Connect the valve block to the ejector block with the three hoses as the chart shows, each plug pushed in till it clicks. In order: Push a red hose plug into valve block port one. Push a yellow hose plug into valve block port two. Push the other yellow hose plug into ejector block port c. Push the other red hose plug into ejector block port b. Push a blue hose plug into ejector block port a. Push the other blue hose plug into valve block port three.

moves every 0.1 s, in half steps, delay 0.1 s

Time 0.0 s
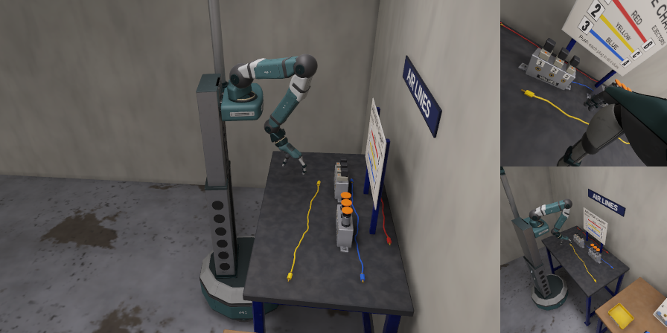C532 R543756655500600501581500442096t515488623i521606624m504606625e552626644

hold
Rm500498500
Ri498500500m500481499
Ri496500500m500456485
Ri495500500m501444462
Ri496500500m502457456
Rm502480467
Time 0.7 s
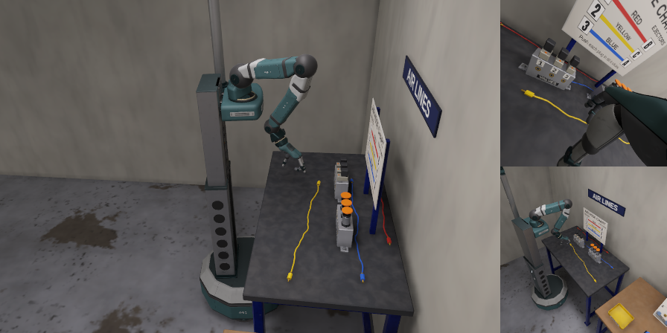C532 R543756655500600501581500442077t515488623i517605624m505554602e552626644

hold
Rm501498493
Rt500501501i500498501m500500495
R507498490501500504500t500511502i500484500
R517494472504502510500t500512502
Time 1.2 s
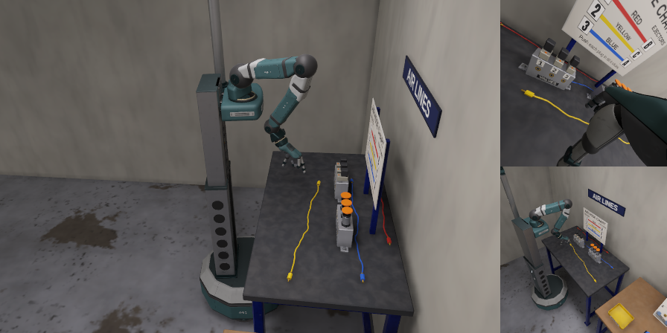C532 R543756655500600501581500442071t515488623i516604624m506544575e552626644

R518478453504504513500t500514501
R509460436502506513500i500490487
R501442422496508510500i500488484
R494428410493508507500t500501497i501490485
R489422405490506507500t500505493i501491493
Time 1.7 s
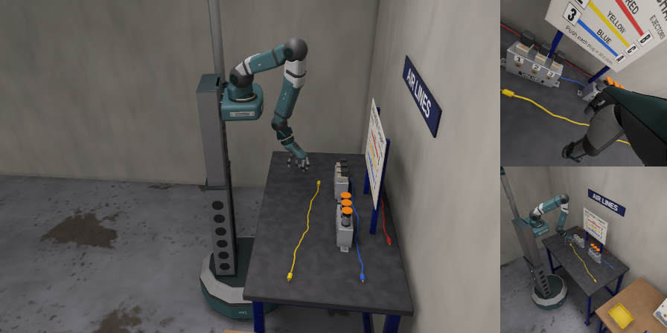C532 R545746639491600501578508438043t515504625i516579612m506544574e541608641

R487420405487504504500t501510485i501492498
R484420408483504503500t500511484i500495500
R481420411480502500500t500510488i500497500
R484422411480500503500t500509494
R489424405485498507500t500503500i501496499
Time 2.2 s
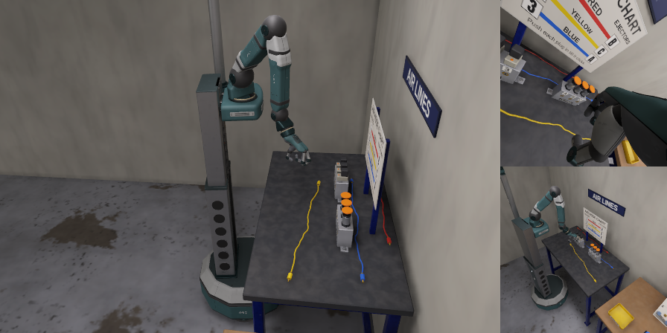C532 R542726615488599488576501435025t516517608i517571608m506544574e520587644

R494424401490498510500t501508498i502489496m500500497
R495424400492496511500t501503499i500499500m500499500
R495424400492496511500i500503501m500500501
R495424400492496511500i499506502m500500502
R495422400492494511500
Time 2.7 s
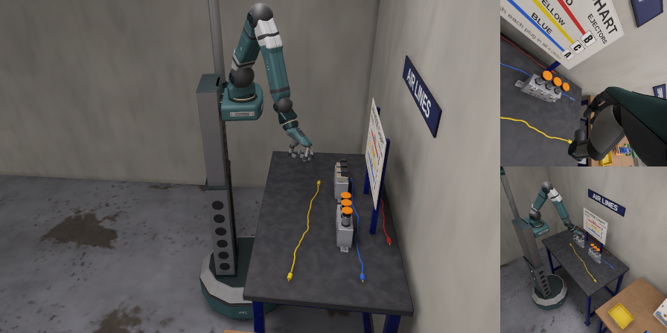C532 R541706590480596479578502437017t517524606i517568607m506543574e507576652

R495422400492492511500
R494424401492492511500
R495424402492492511500t500501500
R495430408493492510500
R497440421493492510500
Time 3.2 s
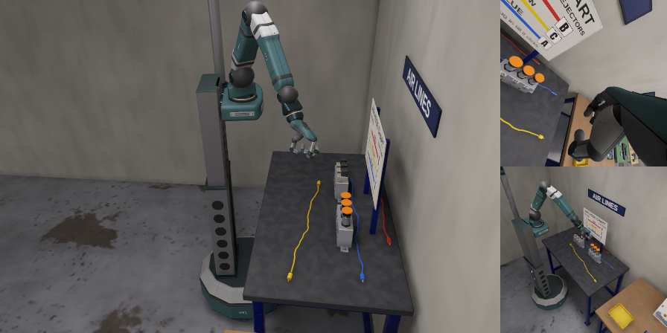C532 R540685564472591471581506442018t517524606i517569608m506544575e502574652

R495454439493494507500
R497470460496496504500
R498484479
hold
R499498499
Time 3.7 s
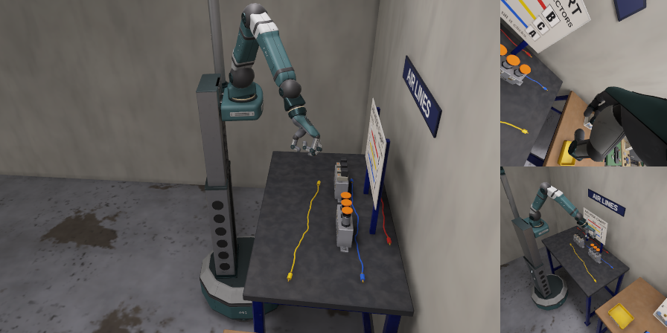C532 R540677552469589467583509445017t517525606i517569608m506544575e502576650

hold
hold
R500500500 B495500500
B481500500
B466500500
B456500500
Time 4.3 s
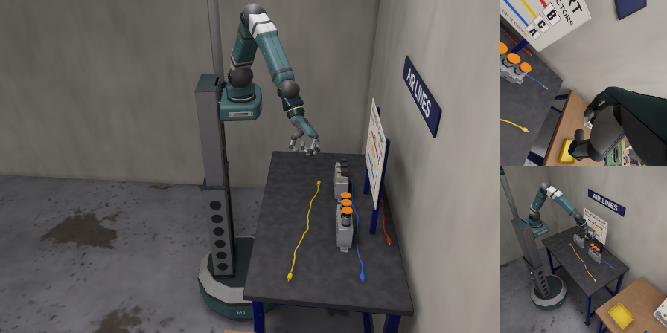C532 R536677552468589467583509445017t517525606i517569608m506544575e499576650

B457500500
B468500500
B485500500
hold
hold
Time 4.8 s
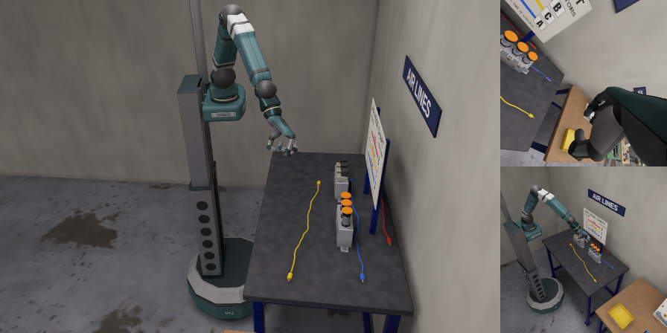C532 R518676553469589467583508445017t517525606i517569608m506544575e481576650

hold
hold
hold
hold
hold
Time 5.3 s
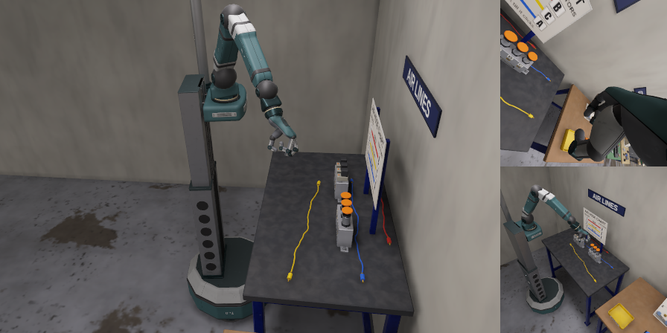C532 R519676552469589467583508445017t517525606i517569608m506544575e482576650

hold
hold
hold
R501502501
R500506500e500506500
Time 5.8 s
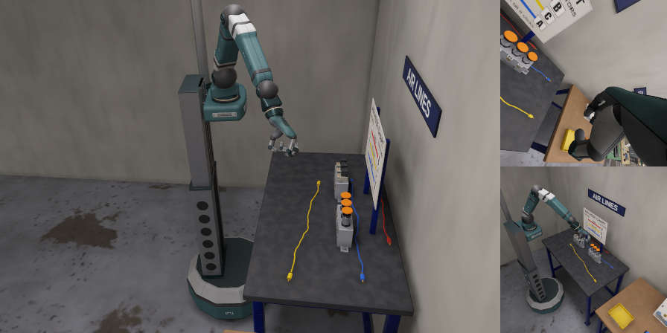C532 R519676552469589467583508445017t517525606i517569608m506544575e482576650

R500514500e500514500
R500522500e500524500
R500528500e500530500
R500536500e500536500
R500542500e500540500
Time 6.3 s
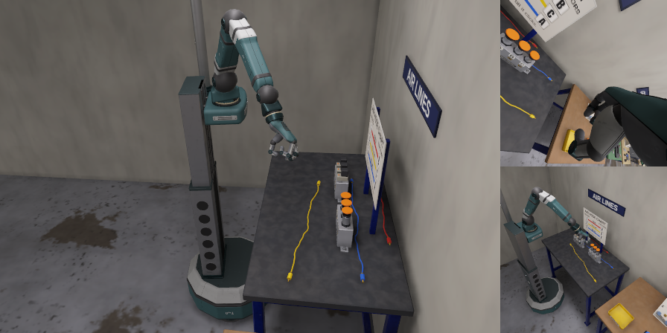C532 R519682552469589467583508445017t517525606i517569608m506544575e482580650

R500550500e500544497
R500552500e501546496
R500548500e500544497
R500544500e500542500
R500540500e500542500
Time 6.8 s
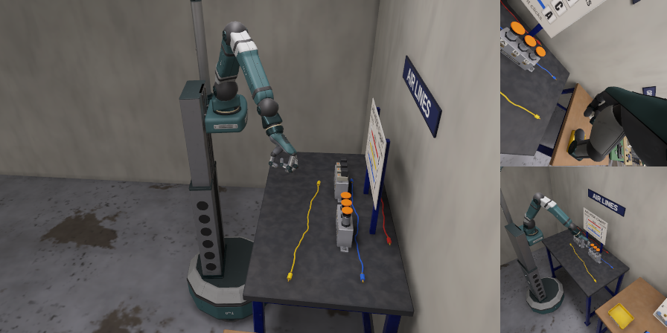C532 R519695552469589467583508445017t517525606i517569608m506544575e482592649

R500542500e500542500
R500538500e499542501
R500540500e499542501
R500544500e500544500
R500546500e501544499
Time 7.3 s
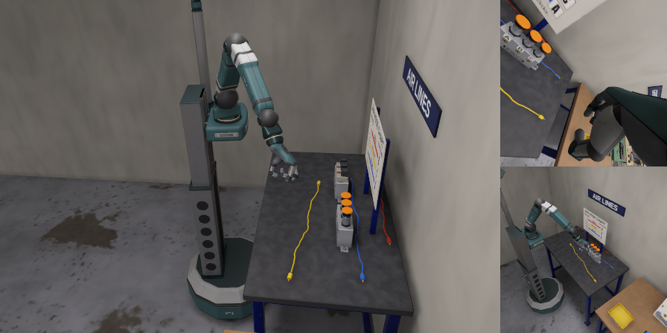C532 R519705552469589467583508445017t517525606i517569608m506544575e482603649

R500544500e500542500
R500540500e500542500
R500540500e499542501
R500542500e500544500
R500544500e500544500
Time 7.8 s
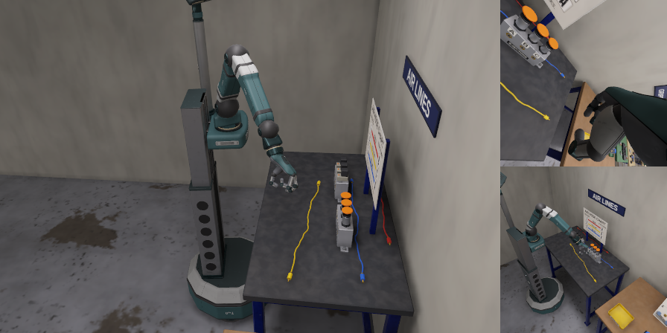C532 R519717552469589467583508445017t517525606i517569608m506544575e482614649

R500546500e500544500
R500544500e500544500
R499542501e499542501
R500542500e500542500
R500542500e500542500
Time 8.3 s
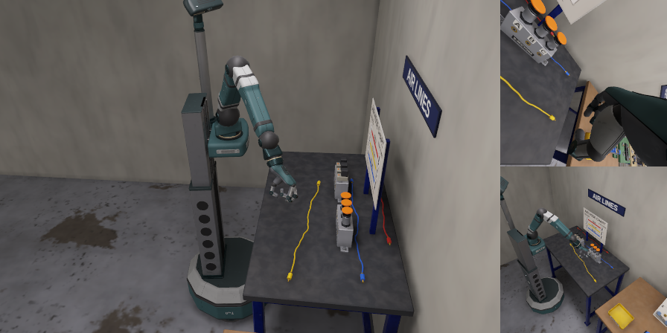C532 R519728552469589467583508445017t517525606i517569608m506544575e482625649

R500544500e500544500
R500544500e500544500
R500540500e500542500
R500540500e500540500
R500538500e499540501
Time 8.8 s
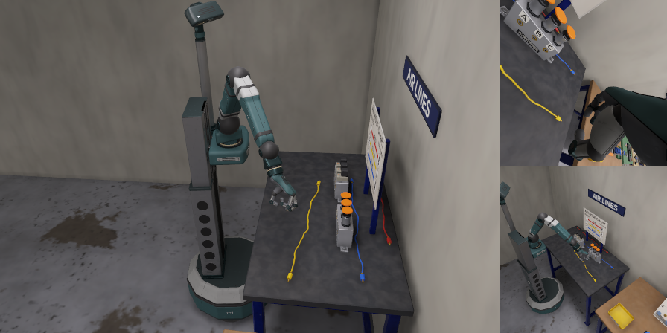C532 R519739552469589467583508445017t517525606i517569608m506544575e482637649

R500542500e500542500
R500542500e500542500
R500542500e500542500
R500540500e499542501
R500544500e500544500
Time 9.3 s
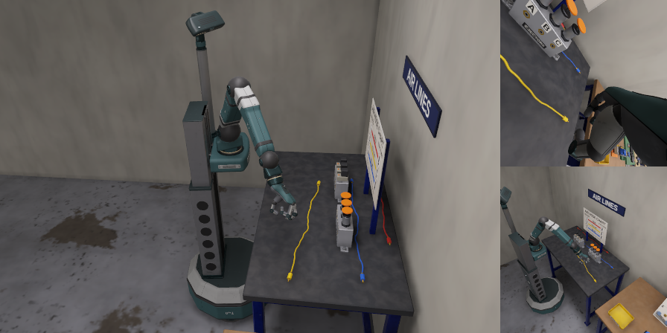C532 R519750552469589467583508445017t517525606i517569608m506544575e482647649

R500544500e500544500
R500544500e500544500
R500538500e499542504
R499530501e497540506
R500522500e499530504
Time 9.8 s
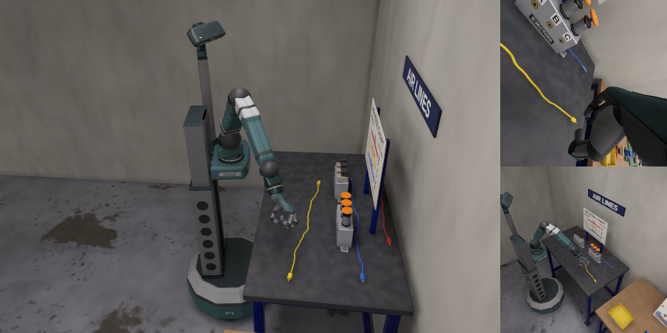C532 R519761552469589467583508445017t517525606i517569608m506544575e482659649

R500516500e499518501
R500510500
hold
hold
hold
R503506489494498500500
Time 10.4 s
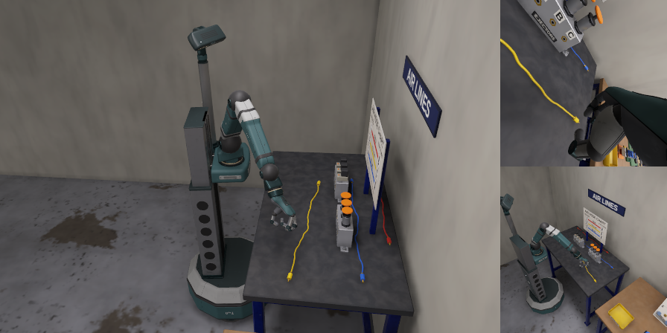C532 R519764552469589467583508445017t517525606i517569608m506544575e482663650

R505512474490496501500
R511522455486492503500
R515532436480488506500
R519546418477484509500
R522558409480484511500
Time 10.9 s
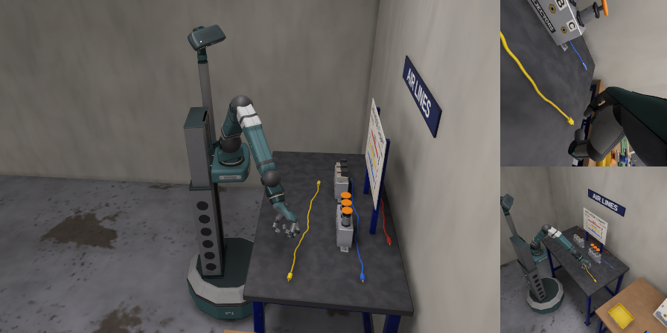C532 R521768543469585457586505449017t517525606i517569608m506544575e484668644

R521562419486486511500
R518558436490488510500
R511544457493492507500
R508530474496494504500
R506516489
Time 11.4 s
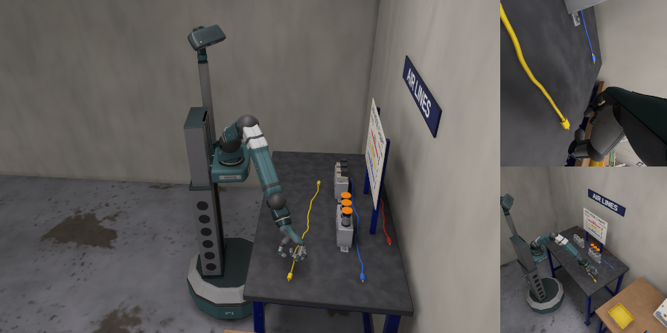C532 R526781525467577445590508457017t517525606i517569608m506544575e489684629

hold
R501500501500500500500
hold
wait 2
R497508494503500503500
R496516484504500504500
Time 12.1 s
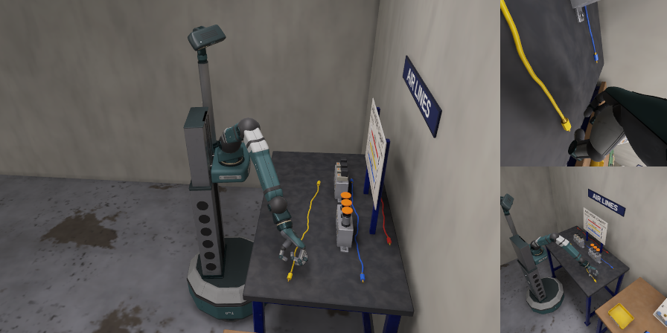C532 R526783523467576443591509459017t517525606i517569608m506544575e490686627

R494528475509500506500
R494538472511500506500
R496542476509500506500
R497540483506500503500
R497530492503500503500
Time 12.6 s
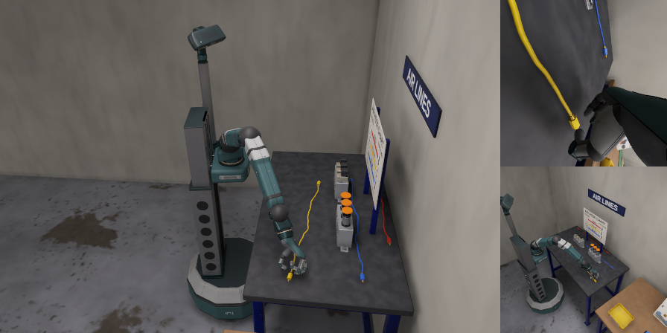C532 R525791517463578449590516460017t517525606i517569608m506544575e491694622

R500518497
R500508500
hold
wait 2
R500502503
R499502504
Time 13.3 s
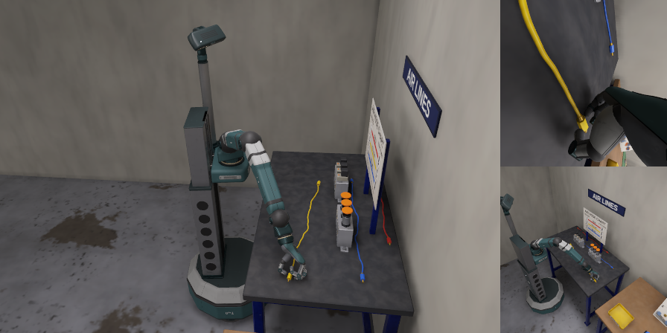C532 R525795516463578450590517460017t517525606i517569607m506544575e491698620

R499500504i500501501
hold
hold
hold
Rt501505500i501495500
hold
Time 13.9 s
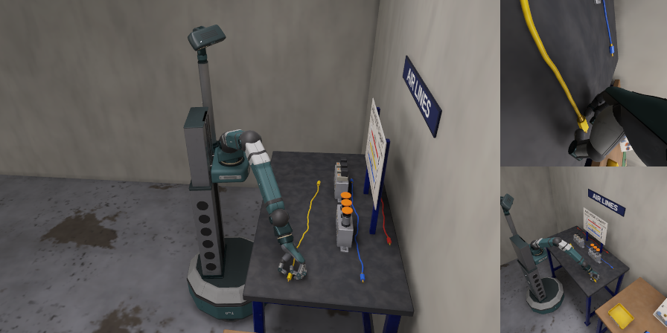C532 R525795517463578450590517460017t517525606i517570608m506544575e491697620

Ri501495500
R500502500500500500500t500502500i500495500
Ri500495500
Rt499497500i500495500
Rt500496500i501495500
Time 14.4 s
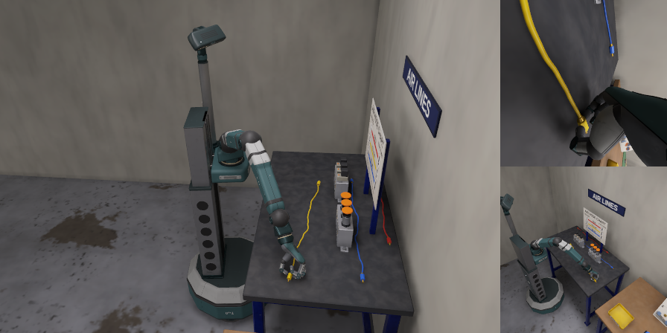C532 R525796517463578450590517460008t518530606i518562608m506544574e491698620

Rt500496500i501495500
Ri501495500
Ri501495500
Ri500495500
Ri500495500
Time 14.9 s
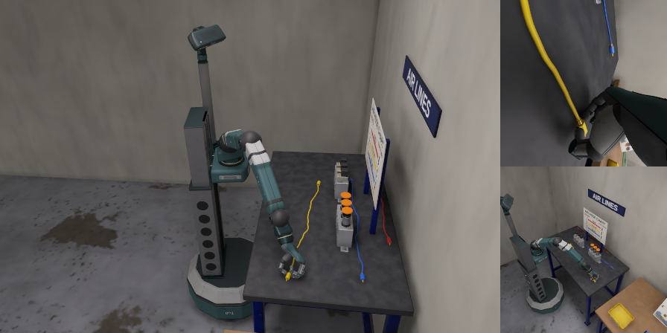C532 R525796517463578450590517460009t517526606i519555608m506544574e491698620

Rt500509497i501493495m500500498
Rt501517494i503488491m500500497
Rt501513495i502491492m500500497
Rt501512494i503487491m500500497
Rt501513492i503484488m500500497
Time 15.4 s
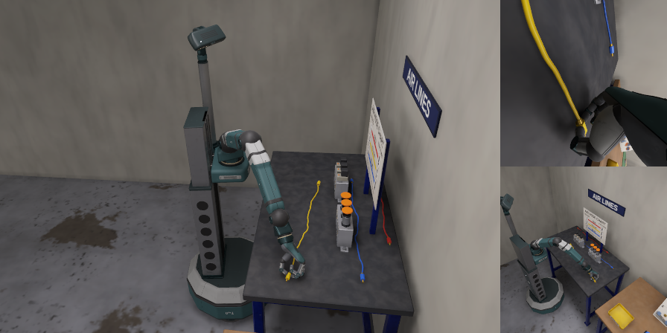C532 R525795517463578450590517460005t518530607i520556609m506544572e491697620

Rt501514491i503481485m500500497
Rt502516489i504479483m500500497
R499498499t502520486i505476480m500500497
R499492499m500500497
R501478504499498501500i505477481m500500497
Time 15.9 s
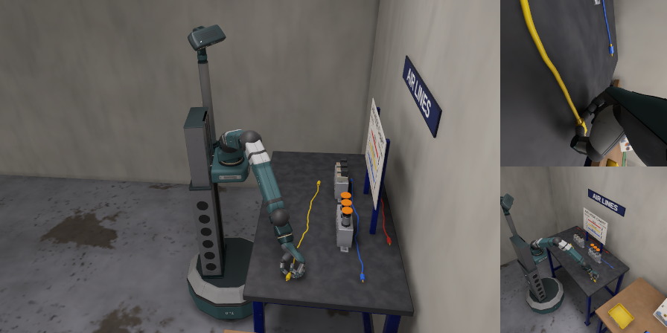C532 R525795517463578450590517460004t518531608i519556609m506544567e491697620

R510458515497494503500t501516488i505479484m500500497
R524442532496486507500t500512491i504482488m500500497
R540432551493478510500t499507493i503486490m500500497
R554436570489468514500t499506493i503487491m500501498
R566446587487462518500t499508492i503485489
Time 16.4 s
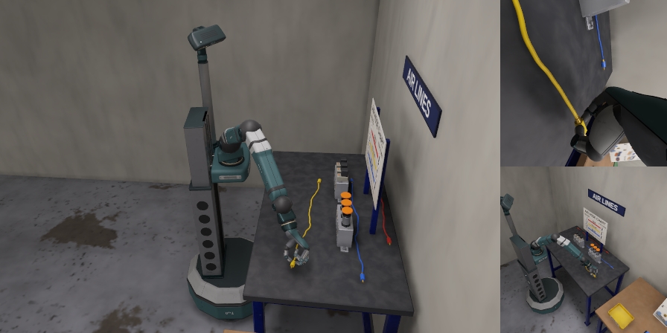C532 R530784523465575444593520468004t519531608i518557609m506544563e492688627

R574466598486456520500t499508493i503485490m500501500
R580482604482454521500
R577494601480454520500t499511492i503483488
R570500591483458517500t499513490i503481486
R557504573486466514500t500515489i504479484
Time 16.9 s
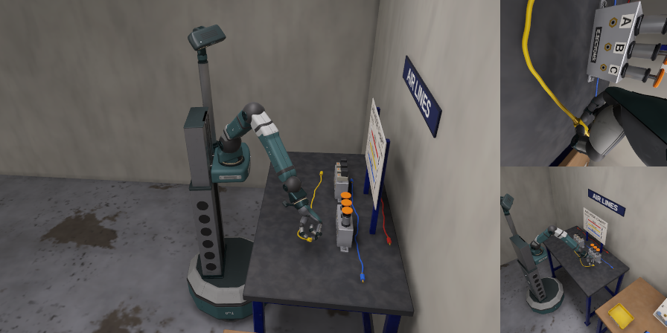C532 R550775549481558420593536504004t518532608i519557609m506545562e496674642

R540504551490476510500t500513490i504481486
R524500530496488504500t499510492i503484489
Rt498506494i502487492
R504500504500498500500
hold
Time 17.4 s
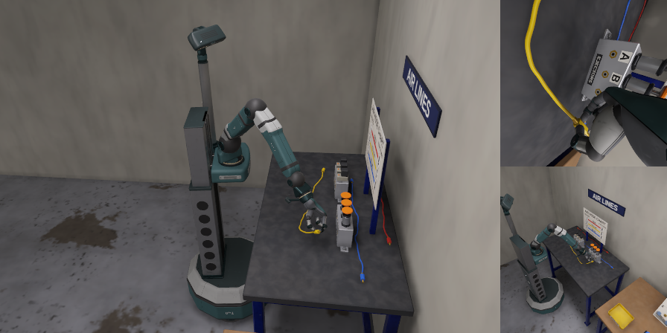C532 R558775558490552415590542515004t518532608i521556609m506545562e499672647

hold
hold
hold
hold
hold
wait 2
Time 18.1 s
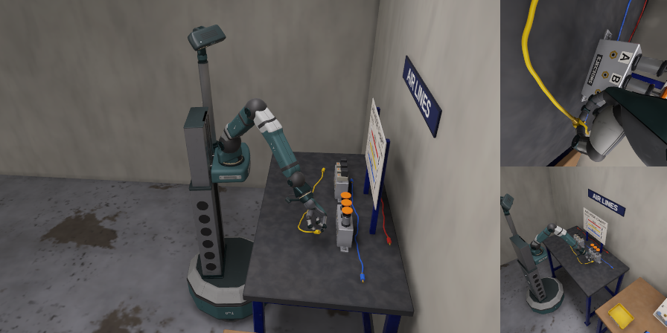C532 R558775558490552415590542515004t517532608i522556609m506545562e499672647

Rt501506494
hold
hold
R501502501499496504500
R504504504497488511500
R509510508493478521500
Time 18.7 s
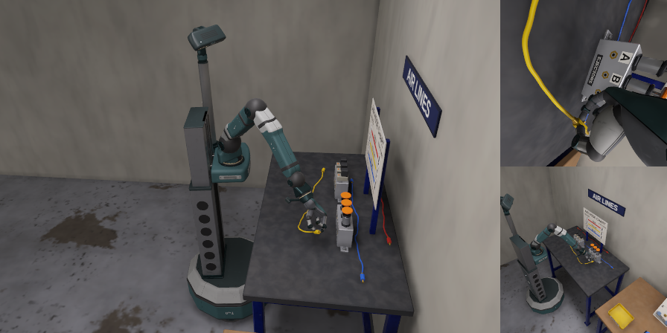C532 R558775558491551415589543516004t517532608i522556609m506545562e499672647

R511512511489468528500
R516516515486460537500
R517518517485454541500
R520518517485450541500t502507493i499486490
R519518515485448541500t502509492i500484488
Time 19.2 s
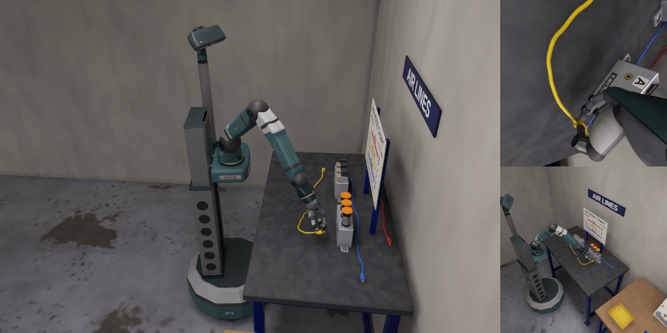C532 R562778561505542409566567534004t517532608i522556610m506545562e502673647

R519518515485446541500t503512491i501482487
R519518515486446540500t502514489i503479485
R517516514489452534500t499510492i503486490
R513514510489458528500t500511496i502491496
R509508506492470520500t500514495i502489495
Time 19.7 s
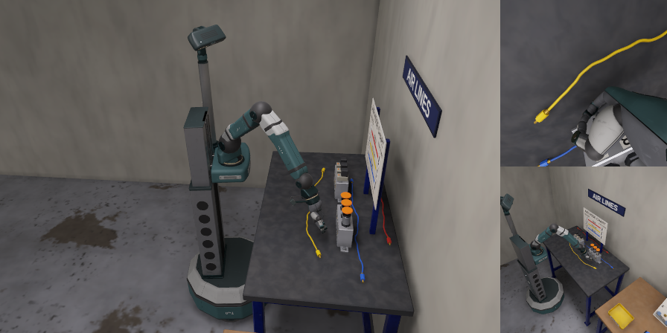C532 R568783566534537413519588544000t520536603i520547603m506545562e505676646

R504504504496482513500t501516492i503487492
R503502503t501519489i503485489
Rt502522486i504483486
R500500500500500500500t502520487i504485487m500501499
Rt501516490i503488490m500501498
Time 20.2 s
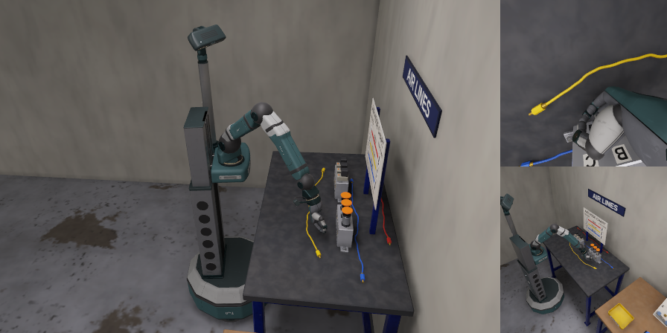C532 R570784567543537418503590543000t519538605i520548606m506545562e506677646

Rt500509494i502493494m500501497
Rt500506496i501497496
Rt499502498i501500499m500501498
R500498506501502499500t499500499i500502500m500500499
R499494518504506496500t499493501i499510502m500499505
R498486542507512490500t499488499i498519502m500498509
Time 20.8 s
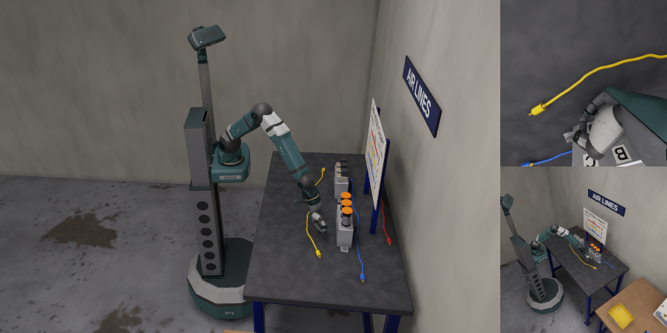C532 R569784567543537418503590543000t519538605i520549606m506546559e506677646

R495478568511520486500t499486501i497521501m500498512
R494472592517528480500t499489502i498514501
R492466610522534477500t499494502m500500506
R491462620525536474500t499498501i499501500m500500504
R493462625527536476500i500499500
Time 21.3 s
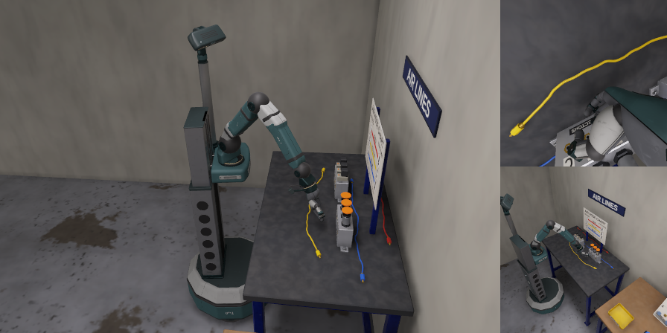C532 R567778586532542415525582551020t517523606i517571608m506544571e502667657

R495464624528534477500t500501500
R498468624530534476500
R504476627529532473500
R511484629531532471500t500501500i500499500
R517492629534530471500
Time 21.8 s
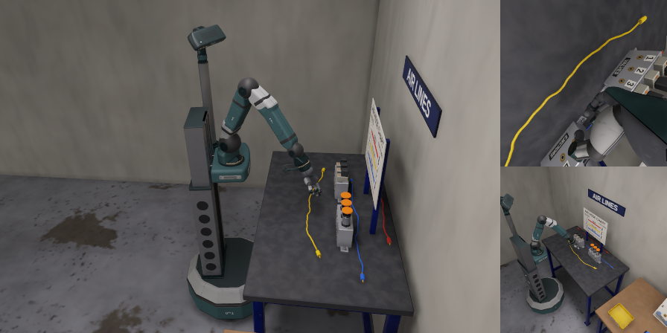C532 R565770618518557420559559555019t517523606i517570608m506544574e491656675

R521500630535528470500
R524504630537526471500
R525504631539524471500
R527504633544524473500
R525504631545524474500
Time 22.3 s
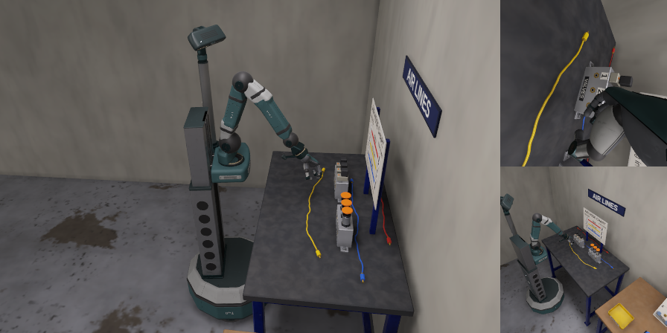C532 R569770650516575436583524550018t517524606i517570608m506544574e485653684

R528506628546522478500
R535506621547520481500
R550510611545518485500
R569512596542518491500
R591516578537516497500
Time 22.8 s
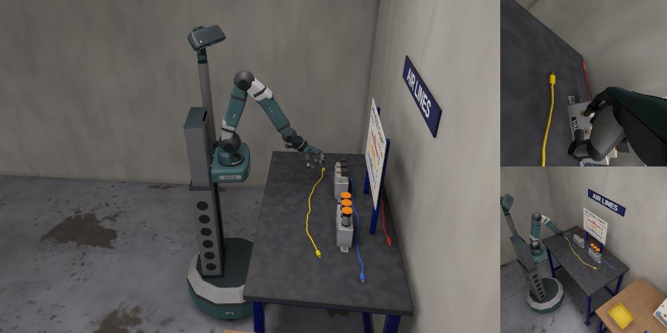C532 R576772678521591463593493536018t517524606i517570608m506544574e488654689

R609518563531516503500
R619518556528516505500
R622518550528518505500
R623520549526518505500
R622520547526520505500
